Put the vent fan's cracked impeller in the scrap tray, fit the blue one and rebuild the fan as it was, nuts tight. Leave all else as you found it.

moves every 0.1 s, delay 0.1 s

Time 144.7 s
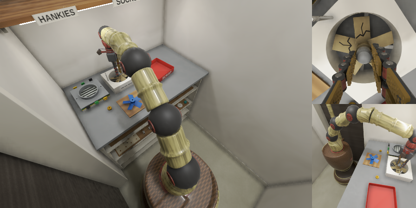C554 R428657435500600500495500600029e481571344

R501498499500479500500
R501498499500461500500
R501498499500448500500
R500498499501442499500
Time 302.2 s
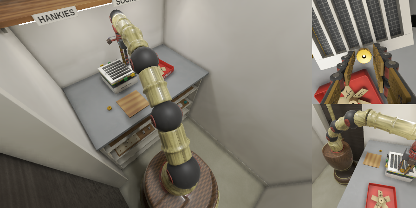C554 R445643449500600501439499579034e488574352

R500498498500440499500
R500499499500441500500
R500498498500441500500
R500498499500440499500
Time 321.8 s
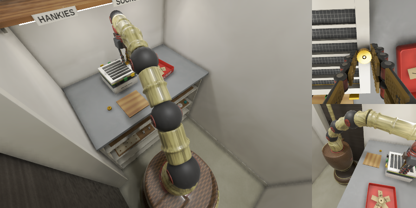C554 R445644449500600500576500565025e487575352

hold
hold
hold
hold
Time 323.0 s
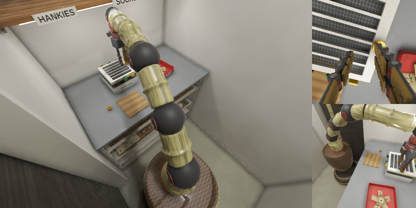C554 R441638437500600501538499593040e488563342

R488501456499451499500
R488501456499451500500
R489501457500451500500
R489501456500451500500
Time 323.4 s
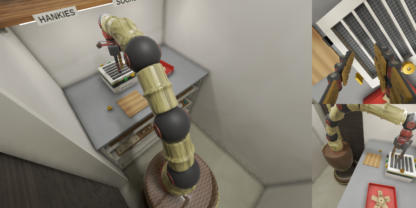C554 R436639420500600501471499596040e489553329

R489501456499451500500
R488501457499452500500
R489502458500452499500
R489503457500451499500
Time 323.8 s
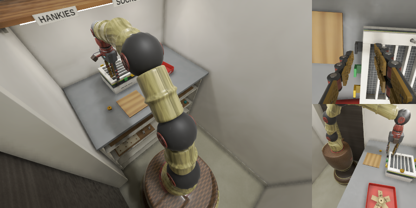C554 R431641403500600501418499557040e490547318

R489506456499451500500
R489512457499451500500
R489520458499452500500
R489529459500453500500
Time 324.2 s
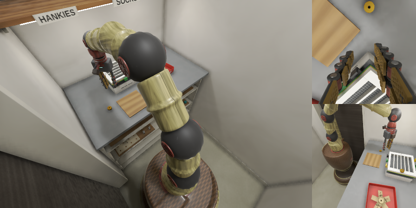C554 R426646386500600501400500492040e491543309

R490535461500456500500
R491536464500459500500
R492531470499465500500
R495522478499474500500
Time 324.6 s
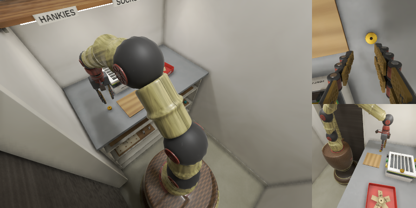C554 R422660372500600501421501439040e489543305

R497513487500484500500
R500505493500492500500
R501500498
hold
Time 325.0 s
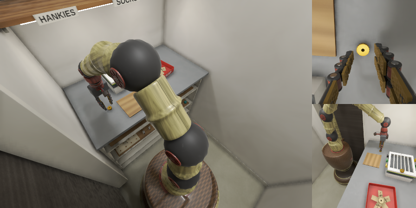C554 R421664368500600501431501427040e488544304

hold
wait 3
R502498501
hold
hold
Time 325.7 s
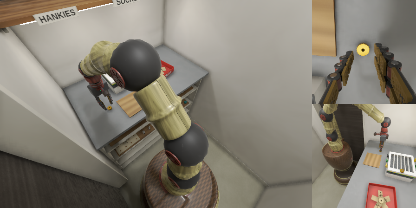C554 R421664369500600501431501428040e488544304

hold
R502505500
R503511500
R503517500
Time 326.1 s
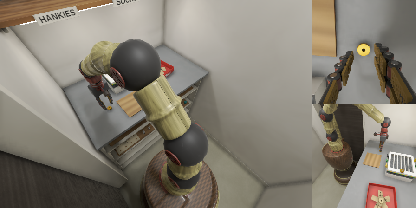C554 R421665369500600500431501428040e488544304

R501517501500500501500
R501514500
R502509500
R502504499
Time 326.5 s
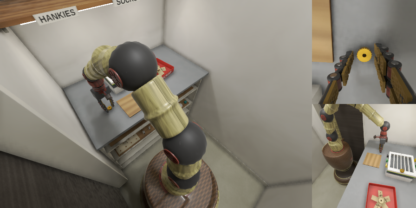C554 R422672369500600500431500428040e486546306

hold
hold
hold
R501498500500500500479
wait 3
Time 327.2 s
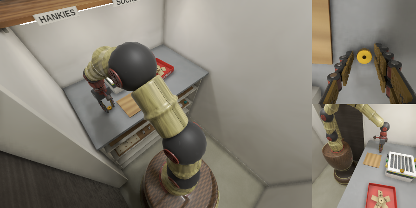C554 R422673369500600500431500428040e486546307

hold
hold
hold
hold
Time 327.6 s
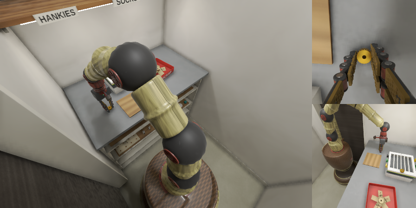C554 R422673369500600500431500428026e486546307

hold
R501498500500500500490
R501493500
R501483500
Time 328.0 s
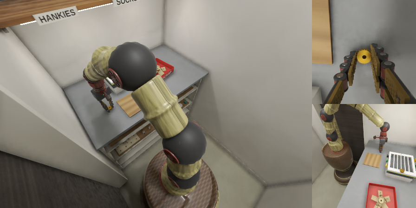C554 R422673369500600500431500428025e486546307

R501472503500497500500
R500463508500492500500
R498459518499482500500
R495457529499471500500
